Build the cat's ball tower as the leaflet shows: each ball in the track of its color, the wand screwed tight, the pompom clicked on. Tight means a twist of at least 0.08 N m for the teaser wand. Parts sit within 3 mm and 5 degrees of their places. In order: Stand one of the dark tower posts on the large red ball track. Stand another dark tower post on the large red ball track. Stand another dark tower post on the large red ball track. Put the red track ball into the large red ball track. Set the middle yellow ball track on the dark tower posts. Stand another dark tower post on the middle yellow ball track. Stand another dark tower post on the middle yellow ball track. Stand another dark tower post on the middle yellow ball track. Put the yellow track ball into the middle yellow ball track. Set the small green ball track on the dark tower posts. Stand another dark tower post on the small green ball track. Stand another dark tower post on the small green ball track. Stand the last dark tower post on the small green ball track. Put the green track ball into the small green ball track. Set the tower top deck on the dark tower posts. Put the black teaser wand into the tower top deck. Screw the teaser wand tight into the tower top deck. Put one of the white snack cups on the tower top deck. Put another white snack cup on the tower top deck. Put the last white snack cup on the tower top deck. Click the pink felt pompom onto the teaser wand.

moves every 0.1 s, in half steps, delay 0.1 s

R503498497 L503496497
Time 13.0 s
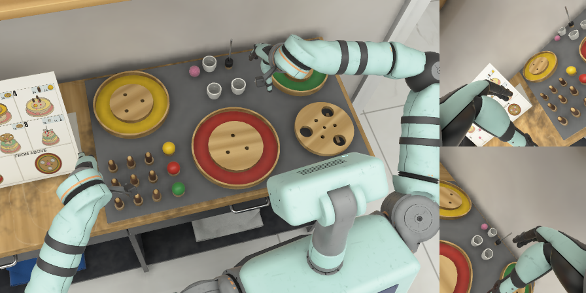C563 R541736419500600500463500593080t513490603i518589604m503590605e625700395 L449737346500600500537500407081t513510603i518411604m503410605e437728262

B501501505
B504503519
R500496500 B507506536
B510509549
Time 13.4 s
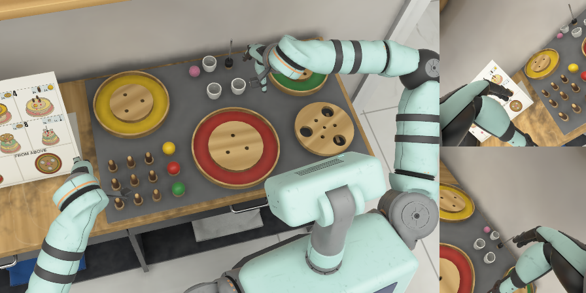C563 R535736418500600500459500591080t513490603i518589604m503590605e621700397 L446736341500600500540500408081t513510603i518411604m503410605e437728259

B512511558
B513511562
B512511559
B510509550
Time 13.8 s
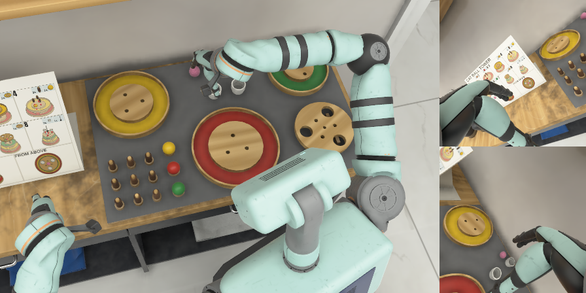C563 R503736412501600500444500583080t513490603i518589604m503590605e594700406 L430737321500600500556500417081t513510603i518411604m503410605e436728239

B507506537
B504503520
hold
hold
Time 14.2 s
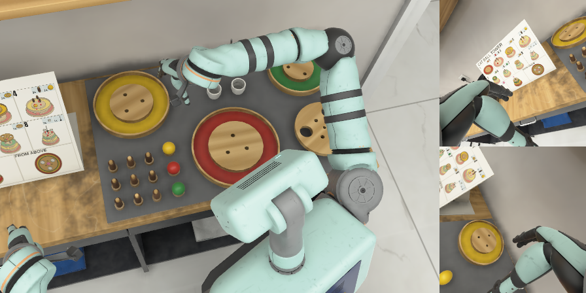C563 R488736406500600500436500577080t513490603i518589604m503590605e576700409 L424737308500600500563500423081t513510603i518411604m503410605e438728225

hold
hold
hold
hold
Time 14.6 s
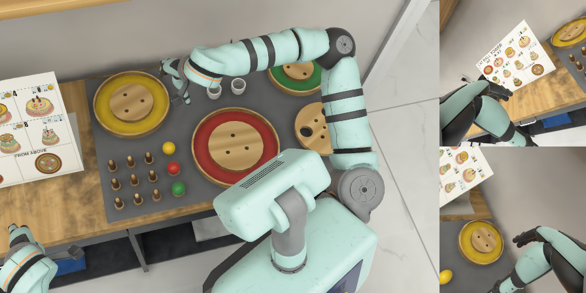C563 R489736407500600500436500577080t513490603i518589604m503590605e576700409 L424737309500600500563500423081t513510603i518411604m503410605e438728225

R502500496494500502500
R500504487488502505500e500506503
R496508480480502507500e500506503
R493508470471502509500e501508504
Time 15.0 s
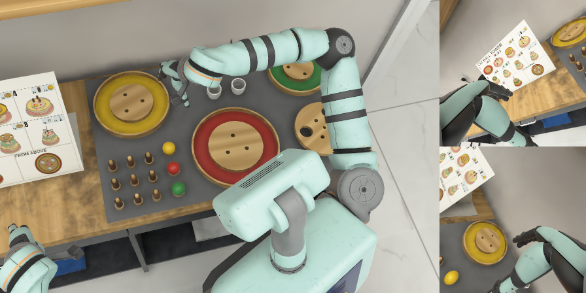C563 R488737405498600494437504578080t513490603i518589604m503590605e576701410 L424737309500600500563500423081t513510603i518411604m503410605e438728225

R489508459461506512500e502510506
R485508452452508515500e501514507
R483502446442512515500e503520510
R481494440432516516500e502518509
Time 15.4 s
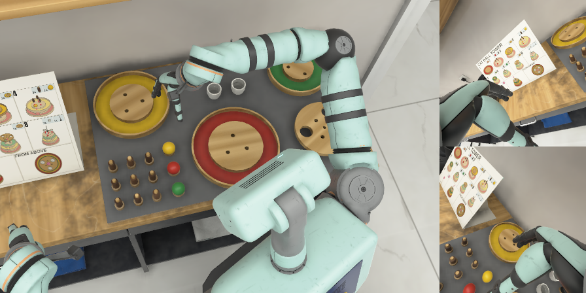C563 R484739394488592463440523576080t513490603i518589604m503590605e576702411 L424737309500600500563500423081t513510603i518411604m503410605e438728225

R478482437423520518500e505518509
R474464438413526518500e508524512
R472446445404534516500e505526512
R471432459395538513500e508528512
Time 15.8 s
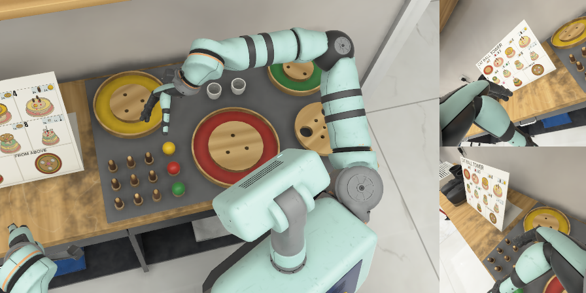C563 R477733379468553421447559561080t513490603i518589604m503590605e577706412 L424737309500600500563500423081t513510603i518411604m503410605e438728225

R469420482387542509500e508528512 Le500498500
R465410509380546504500e508528512
R466406534372550501500e508530512
R471406561368552499500e510532512
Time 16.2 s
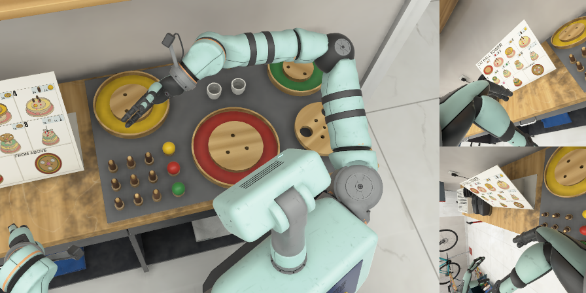C563 R468713377438478424457590510080t513490603i518589604m503590605e579710414 L424737309500600500563500423081t513510603i518411604m503410605e438728225

R479418589364550497500e510534512
R488436610360550496500
R497462626357550493500
R509498637358550490500
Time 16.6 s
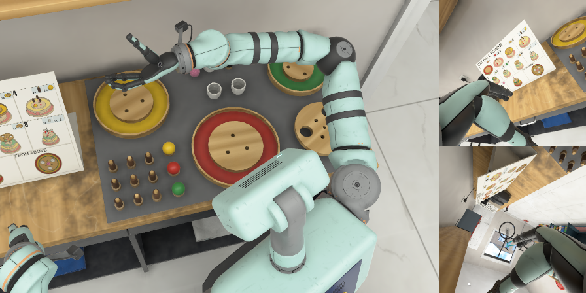C563 R463696400420440503450563441080t513490603i518589604m503590605e582716417 L424737309500600500563500423081t513510603i518411604m503410605e438728225

R524536640358550487500
R537570634358550484500e518538509
R548598619361550484500
R560618596368552484500
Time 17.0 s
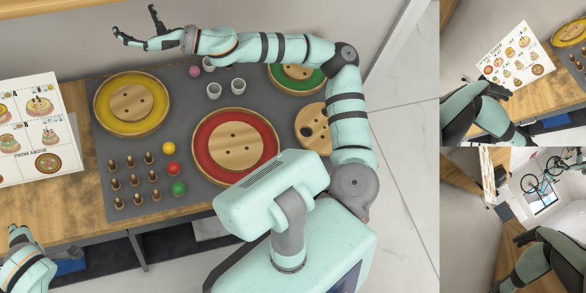C563 R468708433432495573427494432080t513490603i518589604m503590605e586723418 L424737309500600500563500423081t513510603i518411604m503410605e438728225

R569624572377552481500e524524503
R575620549387550481500e518524503
R577612526398550479500e520522502
R576598506409546480500e517518501
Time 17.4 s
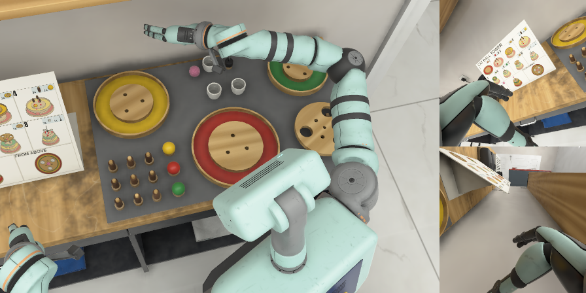C563 R484738447466570563407466487080t513490603i518589604m503590605e592729419 L424737309500600500563500423081t513510603i518411604m503410605e438728225

R570582493422540479500e516516500
R563566488433536480500e513514500
R555550485446530483500e510510499
R545538482459524485500e506510500
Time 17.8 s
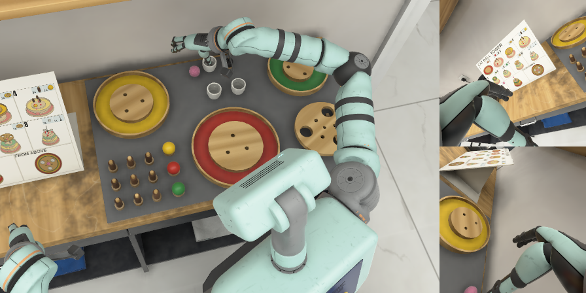C563 R499756444490597521406484530080t513490603i518589604m503590605e597733419 L424737309500600500563500423081t513510603i518411604m503410605e438728225

R534524484468518487500e503508500
R524514488478512490500e500506500
R515506493488506495500
R507500496496502498500
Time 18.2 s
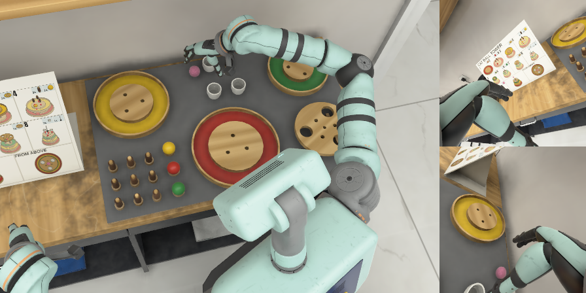C563 R506762441500600501410499543080t513490603i518589604m503590605e599734419 L424737309500600500563500423081t513510603i518411604m503410605e438728225

hold
hold
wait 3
R503494497
hold
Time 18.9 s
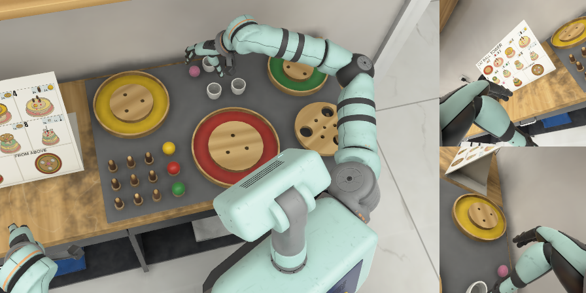C563 R507762440500600500410500543080t513490603i518589604m503590605e599734419 L424737309500600500563500423081t513510603i518411604m503410605e438728225

hold
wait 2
L500502500502500499500
L497508505505502496500e495512504
L492516512506502492500e489524509
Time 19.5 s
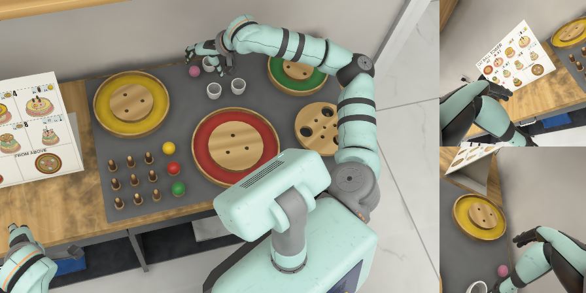C563 R507762440500600500410500543080t513490603i518589604m503590605e599734419 L424737309501600500563500423081t513510603i518411604m503410605e438728225

L490524522509504489500e485534516
L492530531511506488500e483540517
Re496506501 L497536542512510487500e479544528
L504542560514514486500e476552539
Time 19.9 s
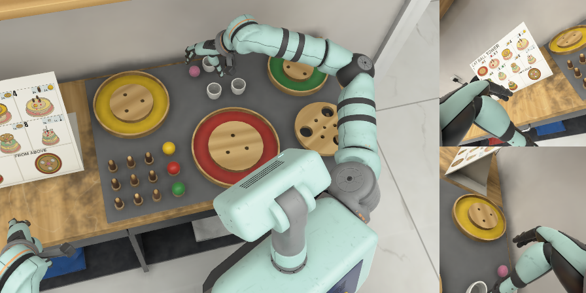C563 R507762440500600500410500543080t513490603i518589604m503590605e599734419 L422743314509599506561500421081t513510603i518411604m503410605e435735228

L513544578514520486500e471552556
L529546593512524487500e468552574
L548542609511530488500e469546590
L567538619511534491500e473534601
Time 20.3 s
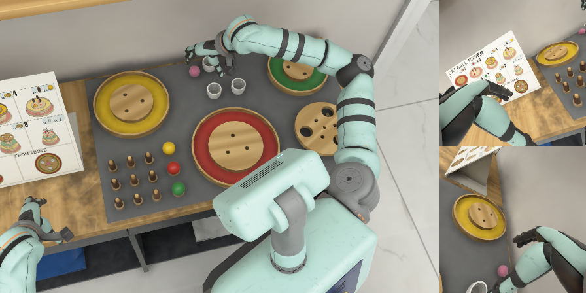C563 R507762440500600500410500543080t513490603i518589604m503590605e599734419 L425753332521597513549501413081t513510603i518411604m503410605e429745240

L587532621509538498500e478522610
L601528616508540504500e485508618
L610524608505540509500e491492616
R502496499 L613522596503540513500e499478613
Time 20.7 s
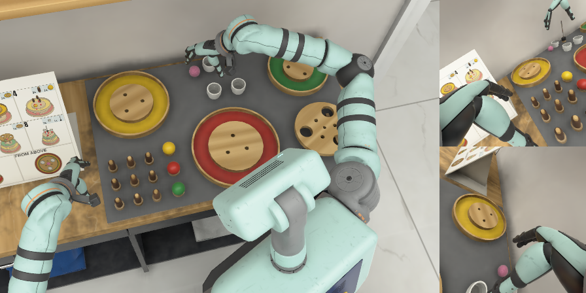C563 R507762440500600500410500543080t513490603i518589604m503590605e599734419 L443762358527596510522504403081t513510603i518411604m503410605e424749263

L610520580501540517500e507468604
L600520562501536520500e512462595
L587518547500532521500e516460581
L569518535500528521500e519462568
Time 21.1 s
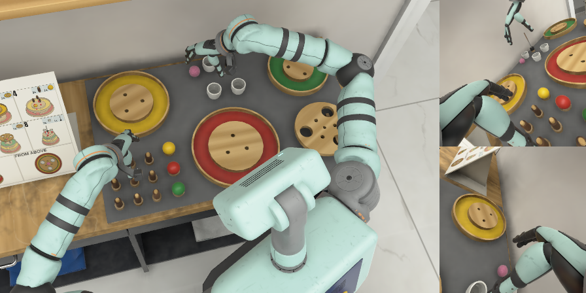C563 R507762440500600500410500543080t513490603i518589604m503590605e599734419 L466768376516599502492504400081t513510603i518411604m503410605e425742287

L552514524500522518500e518466553
L537512513502516514500e514474535
L525506508501510510500e511482525
hold
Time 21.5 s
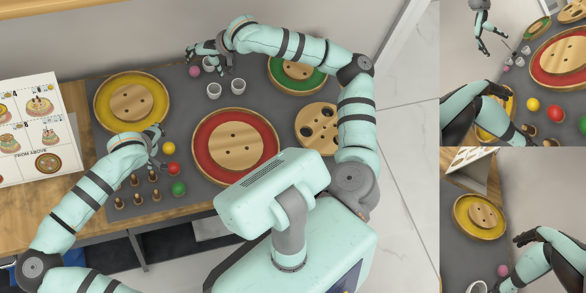C563 R507762440500600500410500543080t513490603i518589604m503590605e599734419 L477772383502600500475501403081t513510603i518411604m503410605e429733298

hold
hold
hold
hold
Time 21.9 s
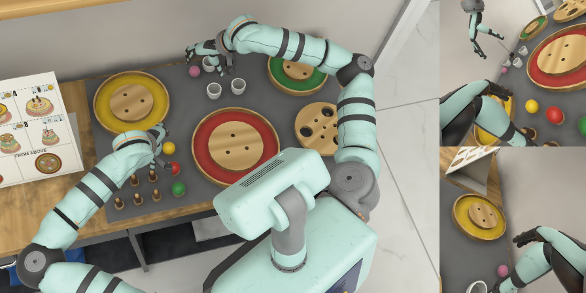C563 R507762440500600500410500543080t513490603i518589604m503590605e599734419 L479772383500600500473500404081t513510603i518411604m503410605e430732300

L502494496
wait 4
Li501500500
Li502500500m501500500
Lm502500500
hold
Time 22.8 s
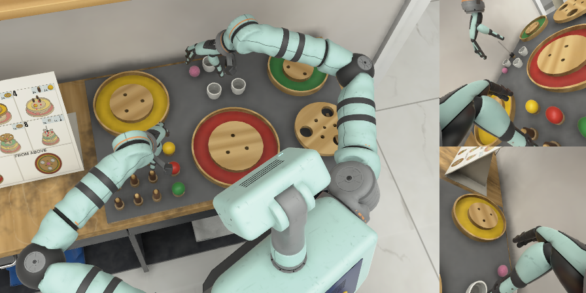C563 R507762440500600500410500543080t513490603i518589604m503590605e599734419 L479772383500600500473500404081t513510603i519411604m504410605e430732300

hold
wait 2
L485514504501506502500t500499500i500503501m500501500
L470532515501510502500t500494501i500509501m500507500
L463542518500512500500t500489501i500514501m500512500
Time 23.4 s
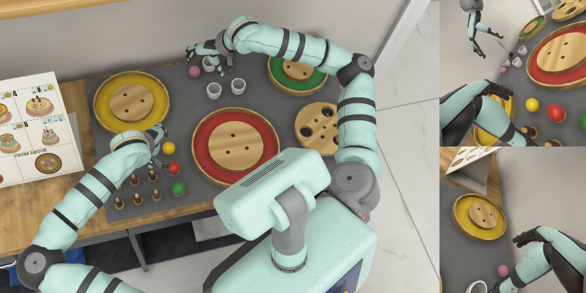C563 R507762440500600500410500543080t513490603i518589604m503590605e599734419 L476774384500600500470500405081t513510603i520412605m505411605e429733300

L464544520500512500500t500485501i500512500m500512500
L475542514501508502500t500487500i500511500m500512500
L488534505501506502500t500488500i500511500m500512500
L494518500t500488500i500511500m500512500
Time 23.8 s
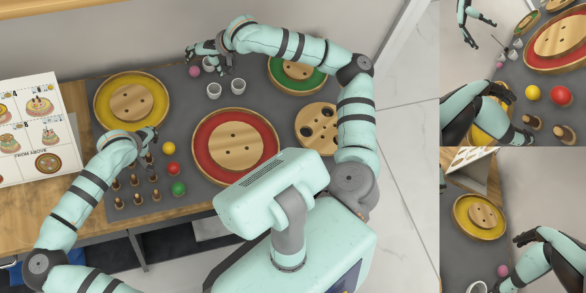C563 R507762440500600500410500543080t513490603i518589604m503590605e599734419 L470785388500600500463500407055t513494605i520428606m505426605e430741300

Lt500488500i500510500m500512500
Lt500494500i500502500m500502500
Lt501481496i499509498m500508498
Lt500499500i500502500m500503500
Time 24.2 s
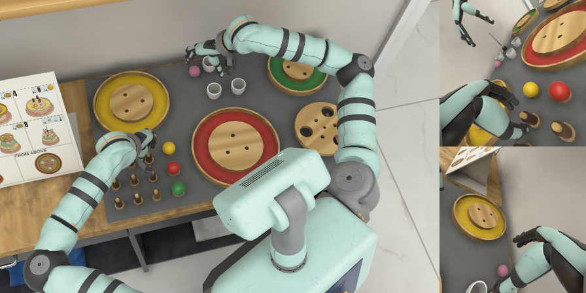C563 R507762440500600500410500543080t513490603i518589604m503590605e599734419 L469786388500600500462500407033t513483605i520438606m505436605e430743300

Lt500492498i500506499m500506499
L502502499t499505502i501499501m500499501
L503516497t500499501i501504501m500504501
L503526497500498500500t500499501
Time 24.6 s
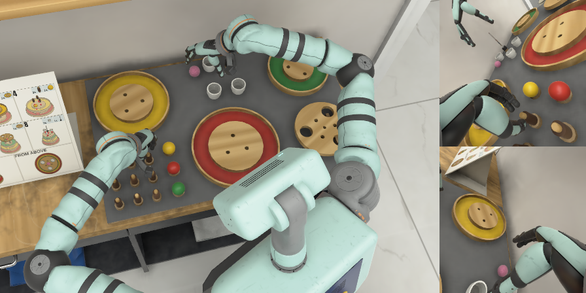C563 R507762440500600500410500543080t513490603i518589604m503590605e599734419 L469787388499600500462500407023t513477604i520442605m505441605e430743300

L502530499t500496500i500506500m500505500
L500526497t500495500i500508500m500506500
L500512497t500495500i500507500m500506500
Lt500501500i500502499m500506500
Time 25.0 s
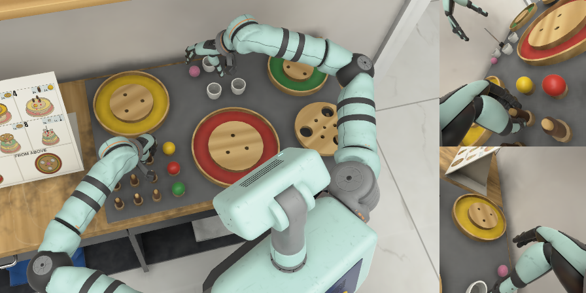C563 R507762440500600500410500543080t513490603i518589604m503590605e599734419 L470793388500600500463500407014t513474605i521448606m505447606e430747300

Lt500501500m500506500
Lt501495499i499506499m500502499
Lt501490498i499507499
hold
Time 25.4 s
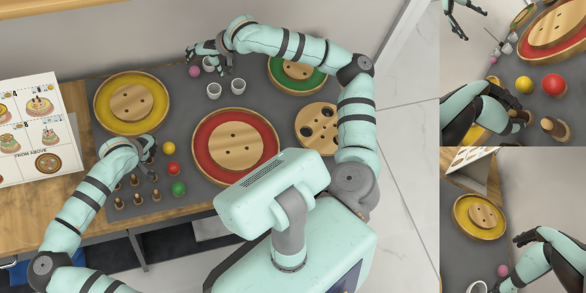C563 R507762440500600500410500543080t513490603i518589604m503590605e599734419 L470794388500600500463500407012t513475605i521450606m505450606e430747300

Lm500502498
L500492497
L500482497m500502499
L506470498
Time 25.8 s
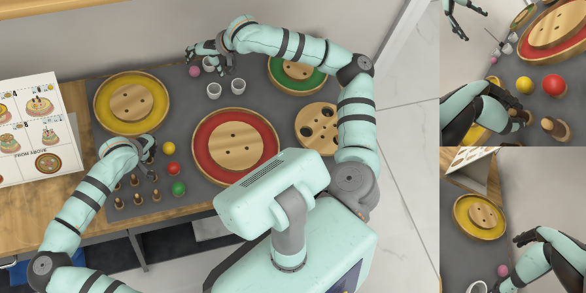C563 R507762440500600500410500543080t513490603i518589604m503590605e599734419 L469793388500600500463500407011t512474605i521450606m505450605e430747300

L516464500
L533464501
L558474503
L576480506
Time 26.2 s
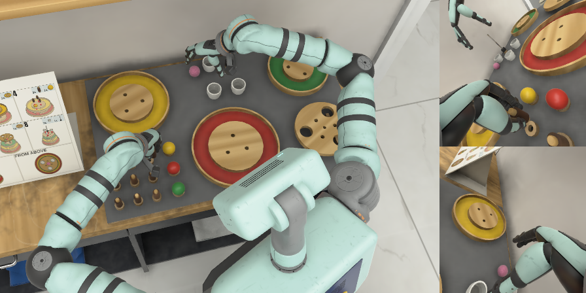C563 R507762440500600500410500543080t513490603i518589604m503590605e599734419 L475786389499600500463500407011t512474605i521450606m505450605e431743302

L589484509t502491497
L596486508i498507498
L599488508t502490497m500503499
L599490508
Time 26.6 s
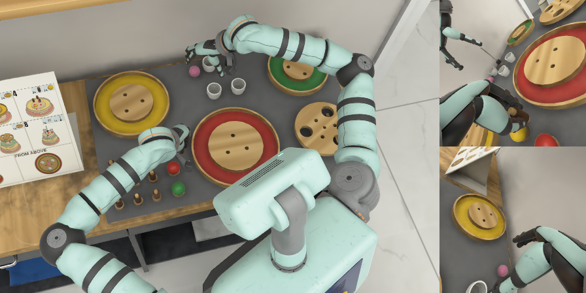C563 R507762440500600500410500543080t513490603i518589604m503590605e599734419 L495783391499600500463499407011t512474604i521450607m505450605e436741312

L596494508
L592496506
L582500507t503490498
L565504505
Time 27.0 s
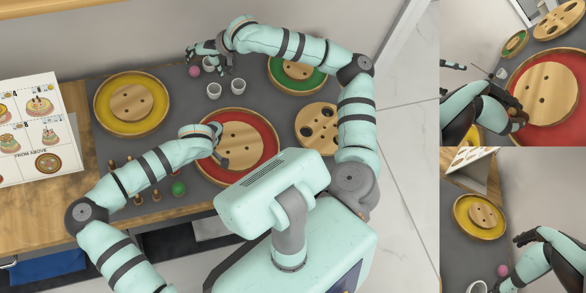C563 R507762441500600500410500543080t513490603i518589604m503590605e599734419 L516783393499600500463499407011t512473604i521450607m506450605e447739325

L543512501
L523516499t502493498m500502499
L510510497
hold
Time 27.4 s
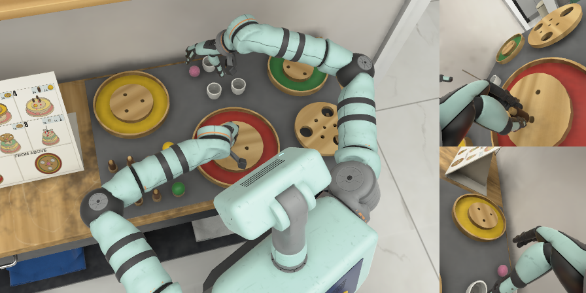C563 R507762440500600500410500543080t513490603i518589604m503590605e599734419 L524786394499600500463499407011t513474605i521450607m506450605e454740331

Lt502492498m500501500
L500496497499500498500
hold
hold
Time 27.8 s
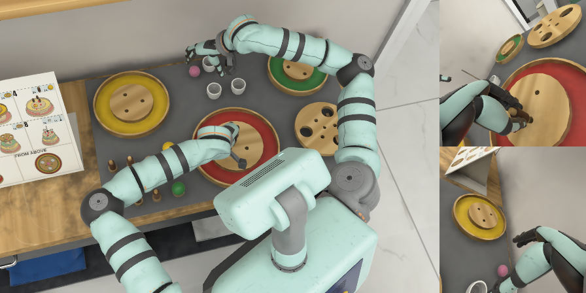C563 R507762440500600500410500543080t513490603i518589604m503590605e599734419 L524786394500600499463499407011t513474605i521450607m506450605e454741331

L497502497503500495500
L497508497505500490500
L497512497504500492500t502491498
L499512498
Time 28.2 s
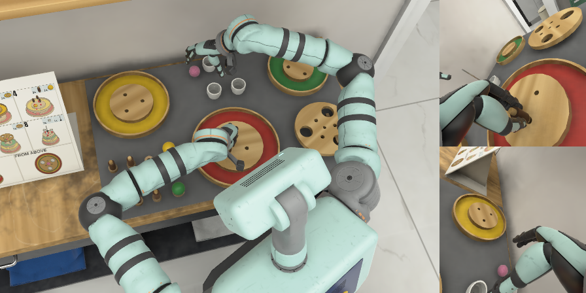C563 R507762440500600500410500543080t513490603i518589604m503590605e599734419 L524788394504600501463503407011t513474605i521450607m506450605e453743330

L500512497
L500510497m499502499
L500504497
hold
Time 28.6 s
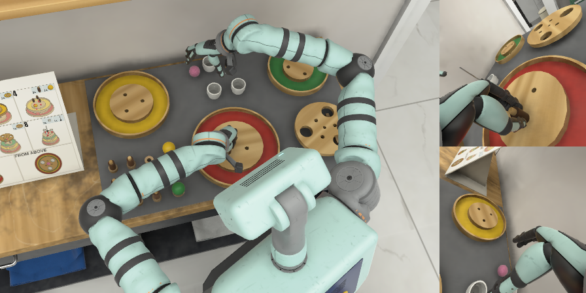C563 R507762440500600500410500543080t513490603i518589604m503590605e599734419 L524791394505600501463503407011t513474605i521450607m505450605e452746329

Lt502491497m500502499
hold
Lt501493498i499506498
Lt500498500i500502500m500501500
L500494497t500501500i500499500m500499500
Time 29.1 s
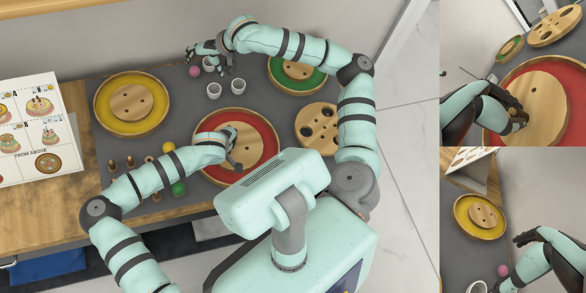C563 R507762440500600500410500543080t513490603i518589604m503590605e599734419 L524791394505600501463503407011t513474605i521450607m505450605e452746329

Lt500501500i499498500m500498500
L500492497t500502500m500497500
L500478497t500502500i500497500m500497500
L497464497t501505500i500494499m500494500
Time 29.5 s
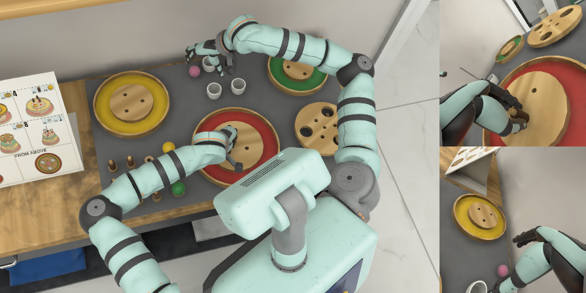C563 R507762440500600500410500543080t513490603i518589604m503590605e599734419 L524790394505600501463503407015t512476605i520448607m505448605e452746329

L486458493501502502500t501506500i500491499m500493500
L474456488t500504500i499493499
L452462478498504501500i500496499
L430470470498506501500i500499500
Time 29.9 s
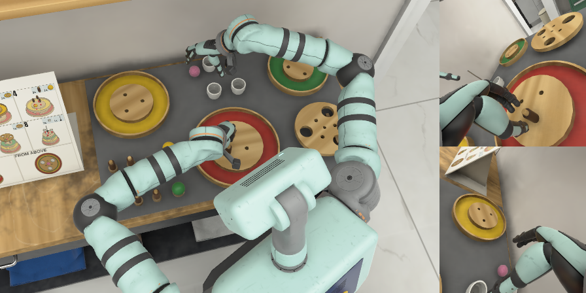C563 R507762441500600500410500543080t513490603i518589604m503590605e599734419 L521782393505600502462504407027t513481605i520441606m505441605e450740327

L418476465498506501500i500501500
L411484463500506503500
L408492463498506504500
L409498464498506504500
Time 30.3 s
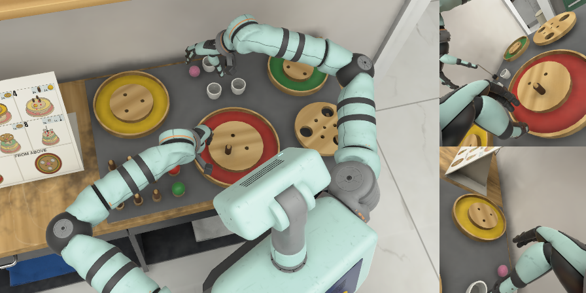C563 R507762440500600500410500543080t513490603i518589604m503590605e599734419 L504777387503600502458503409029t512482605i520440606m505440605e438738315

L411506463498506501500
L412514464498506501500
L422518469498506504500
L435522473
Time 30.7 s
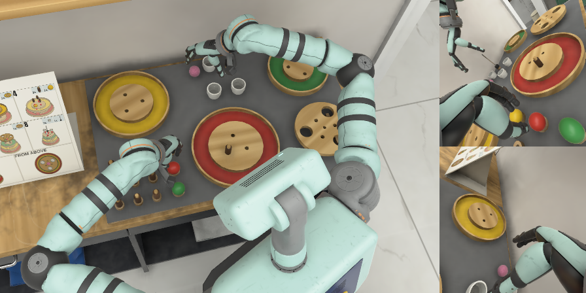C563 R507762440500600500410500543080t513490603i518589604m503590605e599734419 L484779379502600501454502411029t512482605i520441606m505440605e429739298

L458526481500502503500
L477528488
L490518495
hold
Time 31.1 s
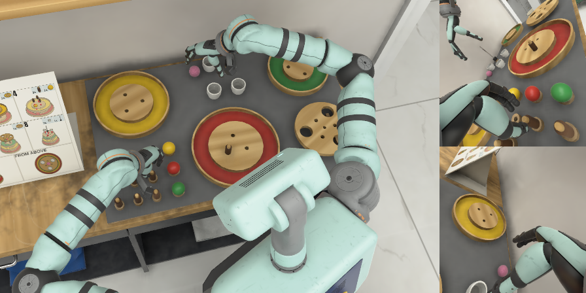C563 R507762440500600500410500543080t513490603i518589604m503590605e599734419 L473785375500600501452501412029t512482605i520441606m505440605e426743290

hold
hold
L500510497t500493500i500506500m500505500
L500526497
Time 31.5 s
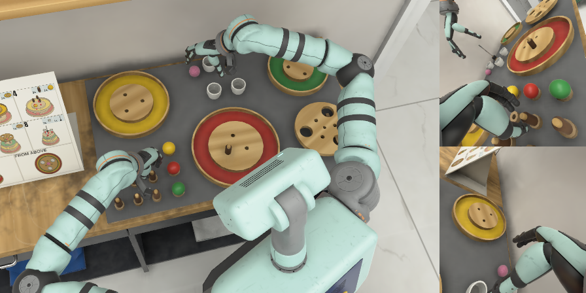C563 R507762440500600500410500543080t513490603i518589604m503590605e599734419 L473787375500600501452500412028t512481605i520441606m505440605e426743290

L502530499t500493500i500506500m500505500
L502528499t500494500i500506500m500505500
L500516497t500494500i500506500m500505500
L500504497t500499500i500501500m500505500
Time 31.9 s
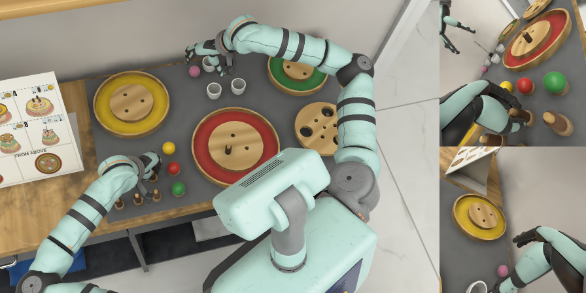C563 R507762440500600500410500543080t513490603i518589604m503590605e599734419 L473793375500600500452500412014t512474605i520448606m505447605e427747290

Lm500505500
Lt501494498i499505498m500501499
Lt501489497i499507498m500502498
hold
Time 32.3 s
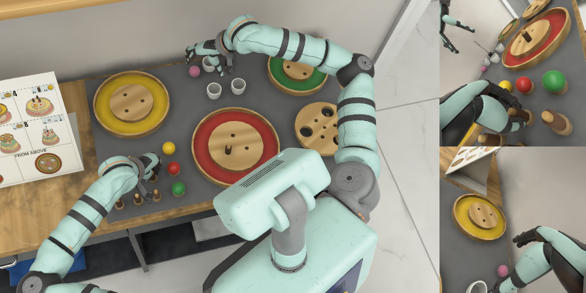C563 R507762440500600500410500543080t513490603i518589604m503590605e599734419 L473794375500600501452500412012t512474605i520448606m505450606e427748290

hold
L502494499t501491498
L502484499
L503472497
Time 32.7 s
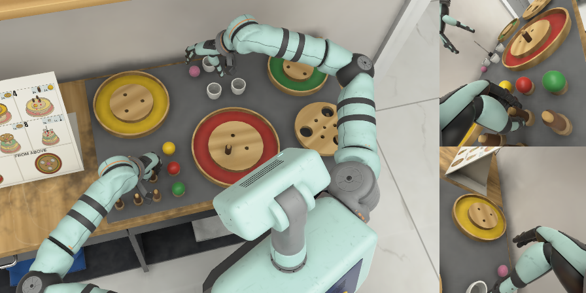C563 R507762440500600500410500543080t513490603i518589604m503590605e599734419 L473793375500600500452500412011t512472605i521449606m505449605e427748290

L510464502
L519458510
L538458520
L557460530
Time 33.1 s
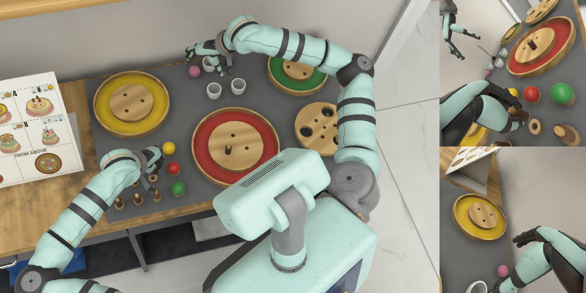C563 R507762440500600500410500543080t513490603i518589604m503590605e599734419 L476785377500600501452500412011t512472605i521449606m505449605e427744292

L571464540499500498500
L580470545
L584478547
L585486548t503490497i498507498m500503499
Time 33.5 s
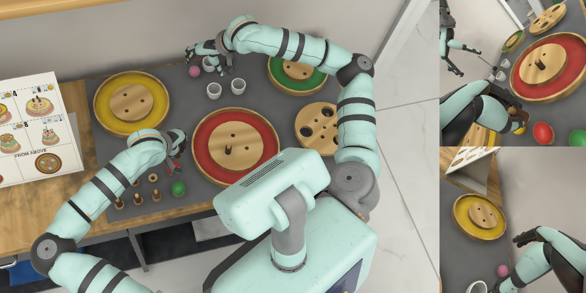C563 R507762440500600500410500543080t513490603i518589604m503590605e599734419 L492779386500600499452499412011t511472605i521449606m505449605e433739307

L585494548
L585500548t503489497i498508498
L584508547
L582512544
